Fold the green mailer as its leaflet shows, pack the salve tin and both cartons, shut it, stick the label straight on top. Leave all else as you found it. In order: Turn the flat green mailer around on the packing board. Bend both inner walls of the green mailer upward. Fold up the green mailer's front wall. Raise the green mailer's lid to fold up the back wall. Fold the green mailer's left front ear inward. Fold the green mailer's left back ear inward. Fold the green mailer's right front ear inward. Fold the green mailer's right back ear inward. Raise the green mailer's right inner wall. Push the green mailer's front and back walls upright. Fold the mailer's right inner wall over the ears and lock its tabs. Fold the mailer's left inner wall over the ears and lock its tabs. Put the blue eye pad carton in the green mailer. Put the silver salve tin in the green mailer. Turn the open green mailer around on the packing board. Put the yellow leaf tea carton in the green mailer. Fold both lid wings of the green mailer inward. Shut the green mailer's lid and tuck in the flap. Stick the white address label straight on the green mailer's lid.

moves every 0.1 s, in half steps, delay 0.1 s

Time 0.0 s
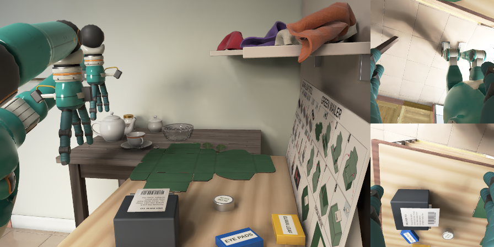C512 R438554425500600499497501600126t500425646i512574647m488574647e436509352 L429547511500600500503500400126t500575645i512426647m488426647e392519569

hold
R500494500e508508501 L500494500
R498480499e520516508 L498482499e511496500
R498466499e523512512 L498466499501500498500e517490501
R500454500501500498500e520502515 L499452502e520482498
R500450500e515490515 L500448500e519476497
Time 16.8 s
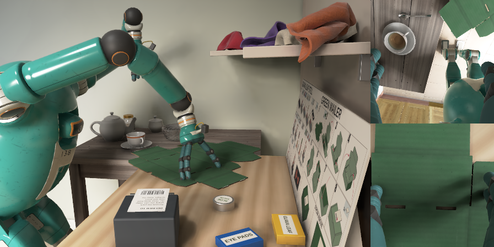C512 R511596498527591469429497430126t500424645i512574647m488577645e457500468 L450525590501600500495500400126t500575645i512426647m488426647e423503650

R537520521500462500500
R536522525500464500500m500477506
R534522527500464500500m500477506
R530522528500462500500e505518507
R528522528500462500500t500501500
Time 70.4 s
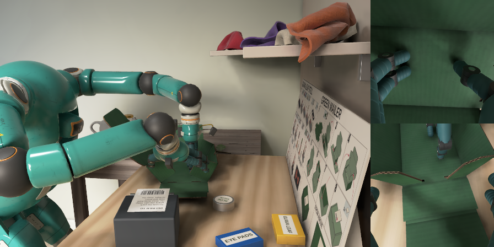C512 R492582470513564576599499484126t500416638i512584640m488584640e417556396 L503594504501600501497501400056t500537645i512463646m488464646e466532569

Rt500487490m500513491 Lt500501501i500502501
hold
hold
R503522510 Li500502501
R505542518 L500524500m500501501
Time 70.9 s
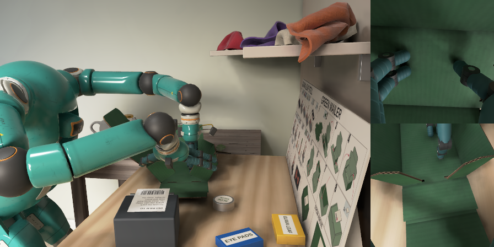C512 R492583470513564575599499484126t500398626i512602629m488602629e417556396 L503594504501600500497500400056t500537645i512464646m488464646e466532570

R505552521 Lt500502500
R508548523
R507540533
R510526541 Lt500502501m500500502
R520514541
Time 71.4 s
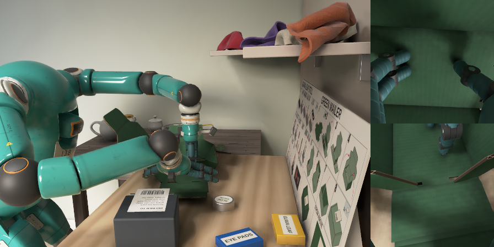C512 R493594476513564576599499484126t500398626i512602629m488602629e419563400 L503594504501600501497501400056t500537645i512464646m488464646e466532569

R529506534 Li500502501
R522502527500492500500 Lm500500501
R514500524500484500500
R507500521500482500500
R503500522500484500500m500495503
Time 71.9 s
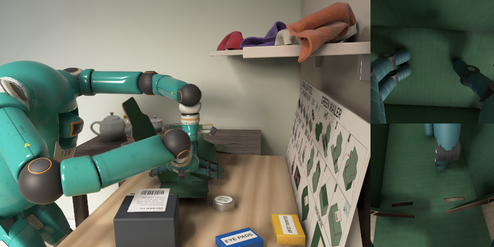C512 R497596485506564576600499492126t500397625i512605627m488602629e427565407 L503594504501600501497501400056t500536646i512463647m488464647e466532569

R501496518500488498500m500487508 L498524500
R498494512 Li500505500
R495494509m500488507 Lt500503500m500503500
R496494503m500490507 Li500505500m500504500
R498494500m500488508 Lt500503500
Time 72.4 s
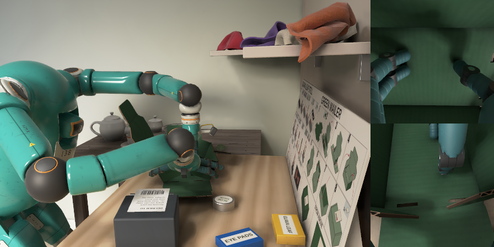C512 R497595486503564577600499497126t500397625i512606625m488588638e429565409 L503594504501600501497501400056t500537645i512464647m488462647e466531569

R498496500i500496503m500495503
R496496499t500506505i500493506
R496496499t500513509i500489509m500490504 Lm500504501
R498496498t500517511i500485510m500484506 Lt500502501
R498496498m500484506
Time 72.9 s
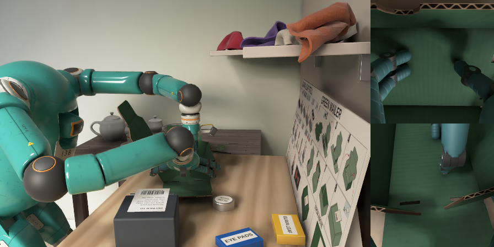C512 R496594485503564577600498498126t500405631i512599632m488584641e428565408 L503594504501600501497501400057t500538645i512465647m488463647e466531569

R496498499t500512507i500489506m500481507
R496498499t500510506m500479508 Li500502500m500505500
Rt500511506i500493503m500475509
Rt500508504i500488504
Rt500507504i500488505m500475508
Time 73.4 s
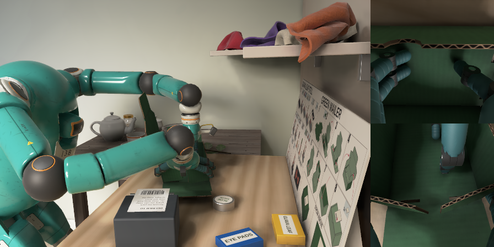C512 R496593485503564576600498498126t500419639i512584640m488578644e428564407 L503594504501600501497501400057t500537645i512465647m488463647e466532570

Rt500506504i500490504m500473508
Rt500509505i500490505m500468508 Lm500506500
Rt500513506i500487506m500467507
Li500501501
Rt500511504 Lt500501501
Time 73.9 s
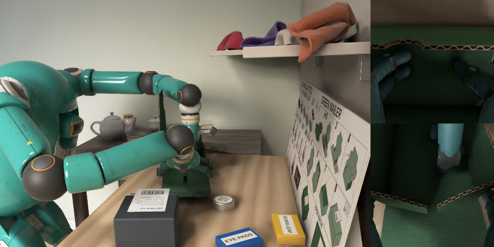C512 R497593484503564576600498497126t500422642i512575644m488574646e428564407 L502594504500600501497501400058t500538646i512465646m488463646e466532570

Rt500508503i500491504m500476505
Rt500504502i500495503m500480505 L500520500t500500501m500507501
Rt500501501i500498501m500484504 L500500502m500507500
Rt500499500i500500501m500487503 L501470506t500496500i500505500m500507500
Rt500499500i500503499m500490503 L502430512t500488499i500512499m500511499
Ri500505498m500493502 L501400518496500501500t500487499m500506500
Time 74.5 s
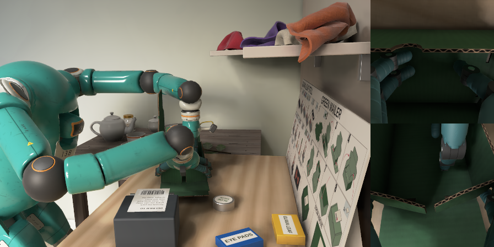C512 R496593485503564577600498498126t500418641i512575645m488572646e428564407 L502592505500600500497500400053t500537646i512466647m488469647e467530571

Rt500501501m500495502 L502384524484500500500t500494500i500505500m500505500
Rt500501501i500503498 L501382532470498500500t500498500m500501500
Rt500502501m500493502 L500394557458498500500t500492498i500506499m500507499
Rt500505502i500497501m500488503 L496416583454498501500t500497500i500502500m500502500
Rt500510504i500491503m500483504 L494452608454498503500t500493498i500505499m500505499
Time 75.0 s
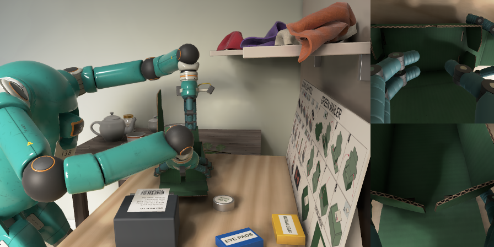C512 R496593485502564577600498499126t500416640i512580642m488572646e428564407 L502560515501597475497475403029t500523645i512477646m488478646e466519590

Rt500517507i500485505m500477505 L490482625454498503500t500502501i500499501m500499501e442536668
Rm500476505 L489498631452498501500e425542661
R500502500t500518508i500489505m500473503 L490502633452498501500t500503501e408542645
Rt500514507i500494504m500478503 L490506633454498503500m500499500
Rt500512506i500496503m500481503 L489504631456498501500
